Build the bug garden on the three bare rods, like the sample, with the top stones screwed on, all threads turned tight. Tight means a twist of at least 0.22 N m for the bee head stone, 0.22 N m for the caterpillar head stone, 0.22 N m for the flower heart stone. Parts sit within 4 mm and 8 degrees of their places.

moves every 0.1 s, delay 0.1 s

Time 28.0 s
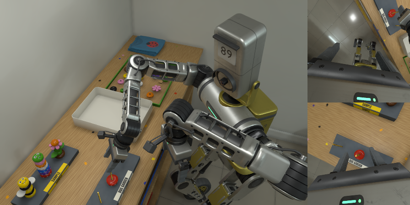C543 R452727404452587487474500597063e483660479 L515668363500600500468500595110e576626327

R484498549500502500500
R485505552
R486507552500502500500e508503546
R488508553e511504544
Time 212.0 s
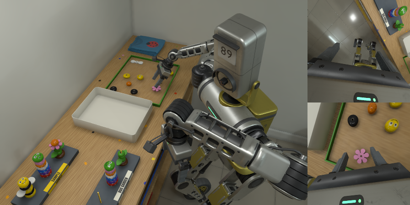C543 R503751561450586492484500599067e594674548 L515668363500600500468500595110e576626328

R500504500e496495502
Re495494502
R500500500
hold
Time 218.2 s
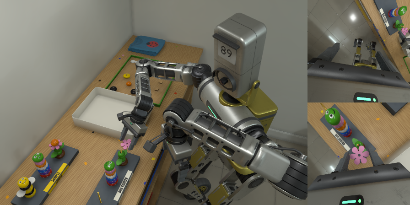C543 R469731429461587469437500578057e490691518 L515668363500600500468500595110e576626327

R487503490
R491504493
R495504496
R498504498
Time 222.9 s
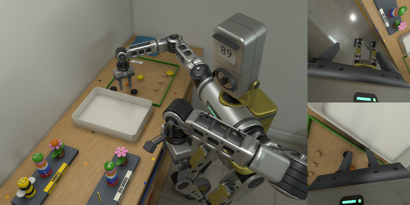C543 R461743543504600491412500453043e530677555 L515668363500600500468500595110e576626327

R502512554504485503500
R502514552504485503500
R501518539503488502500
R500520523502493501500
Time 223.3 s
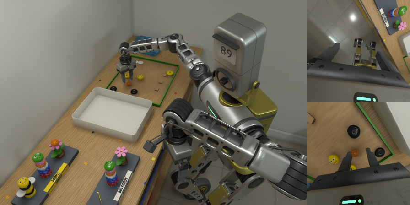C543 R462748567501600498425500434043e530677555 L515668363500600500468500595110e576626327

R500516509501497501500
R500510502
R500505500
hold
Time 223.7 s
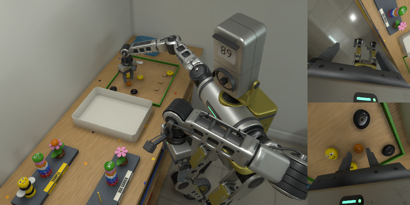C543 R462755573500600500429500429043e528679554 L515668363500600500468500595110e576626327

hold
hold
R501504499
R501509499
R501513499
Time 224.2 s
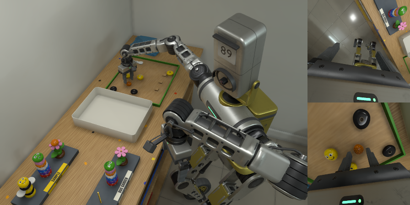C543 R462756573500600500429500429043e528679554 L515668363500600500468500595110e576626327

R501514500
R500512500
R500508499
hold
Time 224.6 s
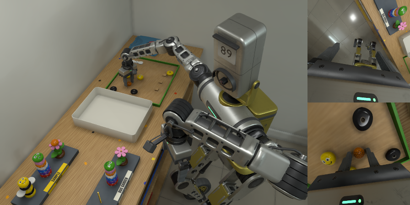C543 R462762573500600500429500429043e527680553 L515668363500600500468500595110e576626328

hold
hold
R499500501500500500492
hold
R500500500500500500492
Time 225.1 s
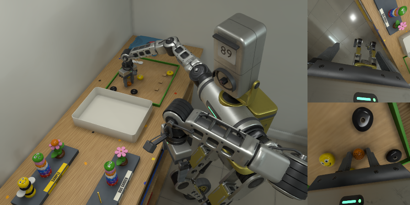C543 R462763573500600500429500429036e526681553 L515668363500600500468500595110e576626328

hold
R500500500501500500492
hold
R500500500500500500492
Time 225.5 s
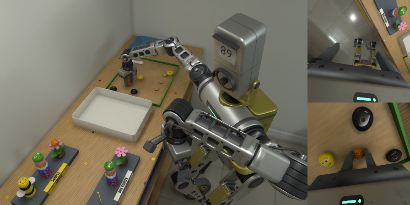C543 R462763573500600500429500429032e526681553 L515668363500600500468500595110e576626328

hold
hold
R500492500
R500484497500499500500
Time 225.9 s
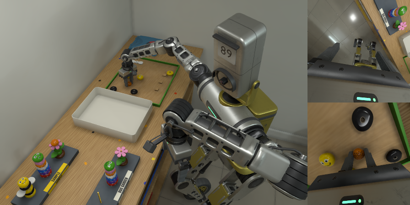C543 R462762573500600500429500429032e526681553 L515668363500600500468500595110e576626328

R500476485500495500500
R499471471500491500500
R499471461500488500500
R499474454500486500500
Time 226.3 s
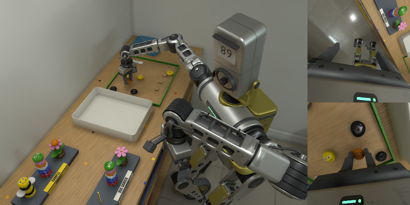C543 R462751564500600501436500423032e531677555 L515668363500600500468500595110e576626328

R499478451499485499500
R499482449499484499500
R499487447499483500500
R499490446500483500500
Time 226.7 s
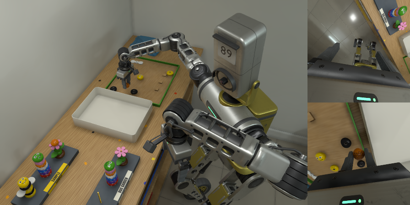C543 R462742542500600500456500410032e532675555 L515668363500600500468500595110e576626328

R499492446500484500500
R499494446500483500500
R499494446499483500500
R498493446499483499500
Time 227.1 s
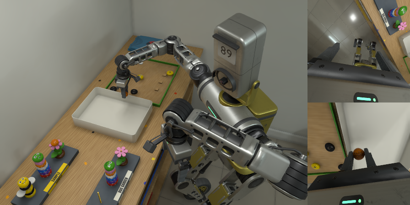C543 R462739518500600501481501402032e526679553 L515668363500600500468500595110e576626328

R498493446500483500500
R499494447500484500500e471510482
R499493447500484500500
R499493446500483500500
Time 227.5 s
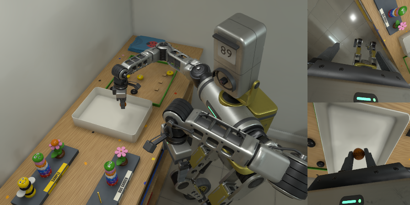C543 R461736495500600500506500400032e514684546 L515668363500600500468500595110e576626328

R499494446499483500500
R499494446499483500500
R499494446500483500500
R499493446500483500500
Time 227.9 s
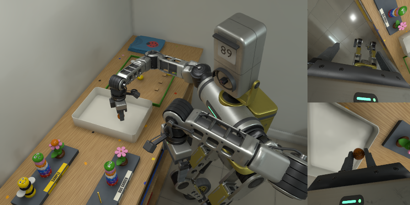C543 R461733471500600500532500405032e500689534 L515668363500600500468500595110e576626327

R499493446500483500500
R498494447499484500500
R498494447499484500500
R499494446500483500500e482490455
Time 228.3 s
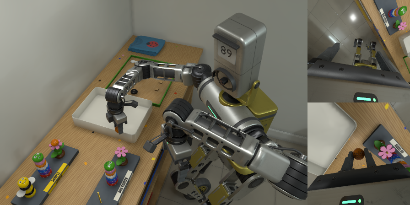C543 R460730447500600500555500416032e488691515 L515668363500600500468500595110e576626327

R499494446500483501500e485484455
R499495448500484501500e489487454
R499499458499487500500
R500504471499491500500
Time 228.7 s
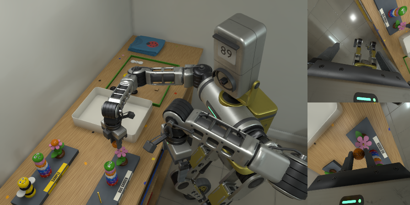C543 R460728424500600500574500432032e482686494 L515668363500600500468500595110e576626328

R500506486499495500500
R500506496
R499504500500500500500
R500502501
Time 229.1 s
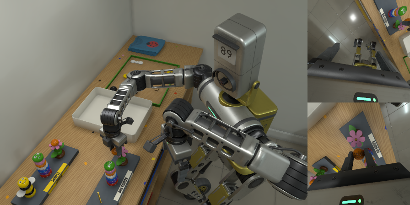C543 R460730419500600500578500437032e481686487 L515668363500600500468500595110e576626328

hold
hold
hold
R502500504
R506501508
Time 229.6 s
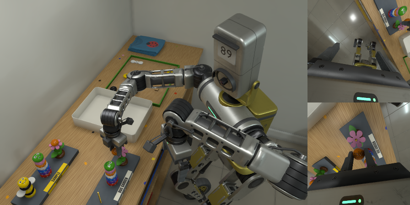C543 R460731419500600500578500437032e481686487 L515668363500600500468500595110e576626328

R509502512
R510503513
R508504511
R505505507
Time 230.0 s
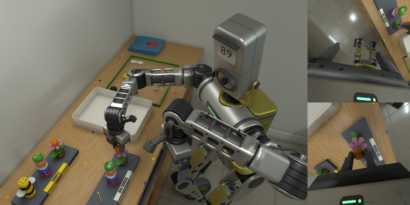C543 R463732423500600500578500437032e482687493 L515668363500600500468500595110e576626328

R503505503
R501504501
R500503501
R500503501
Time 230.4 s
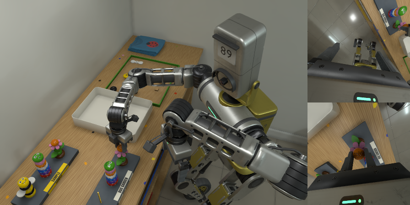C543 R464734425500600500578500437032e482689495 L515668363500600500468500595110e576626328

R500503500
R500503499
R500504500
R500505500
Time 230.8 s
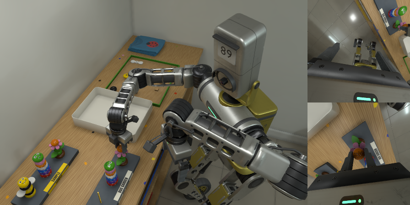C543 R464735425500600500578500437032e482689495 L515668363500600500468500595110e576626328

hold
hold
hold
R500502501501503500500
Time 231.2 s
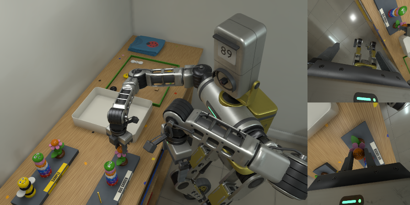C543 R465736425500600499578500437032e482690495 L515668363500600500468500595110e576626328

R500502501501516500500
R500502501500531500500
R500502501500544500500
R499502501501552500500
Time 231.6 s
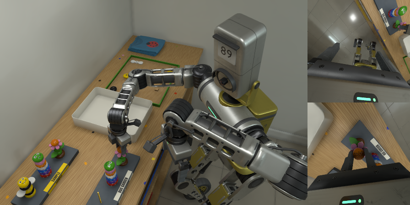C543 R465736425500600499554500416032e482690495 L515668363500600500468500595110e576626328

R499502501501555500500
R499502501500555500500
R499502501500555500500
R500502502500555499500
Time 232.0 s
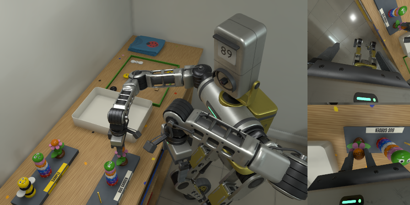C543 R465736425500600500477500403032e483692494 L515668363500600500468500595110e576626328

R500502502500555499500
R500502502501555500500
R500502502501556500500
R500501502501556500500e500499500
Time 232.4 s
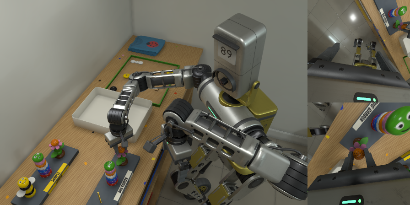C543 R464736425500600499413499451032e483693494 L515668363500600500468500595110e576626328

R500501502501555499500
R501501502500555499500
R501501502500555500500
R501501502501555499500
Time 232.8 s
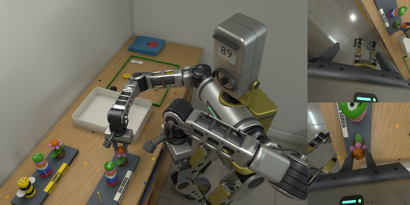C543 R464736425499600499405500531032e483694494 L515668363500600500468500595110e576626328

R501501502501555499500e499495501
R502501502500555499500
R502501502500555499500
R502501502500555499500
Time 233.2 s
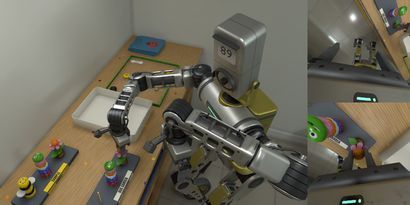C543 R464736425499600500458500591032e483693494 L515668363500600500468500595110e576626328

R502501501500555499500
R502501501500555499500e499495501
R502501501500555499500
R502501501500555499500
